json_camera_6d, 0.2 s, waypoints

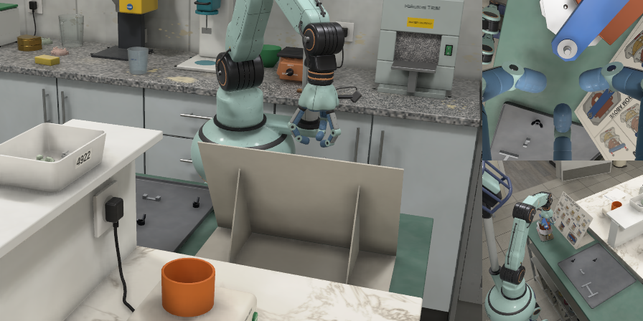R 179 -41 1689, -3 94 34, -38 31 -87, 33, tips 0 -24 132, 22 12 133, -21 12 133. Base. Camera 741, 3 -94 -35
{"arm": {"position": [0.179, -0.041, 1.689], "rotation": [0.925, 0.156, -0.347, -0.379, 0.308, -0.872], "gripper": 0.033, "thumb": [0.000, -0.024, 0.132], "index": [0.022, 0.012, 0.133], "middle": [-0.021, 0.012, 0.133]}, "base": [0.000, 0.000, 0.000]}

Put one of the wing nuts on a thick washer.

{"arm": {"position": [0.128, -0.047, 1.694], "rotation": [0.902, 0.175, -0.395, -0.431, 0.300, -0.851], "gripper": 0.033, "thumb": [0.000, -0.025, 0.132], "index": [0.022, 0.013, 0.134], "middle": [-0.022, 0.013, 0.133]}, "base": [0.000, 0.000, 0.000]}
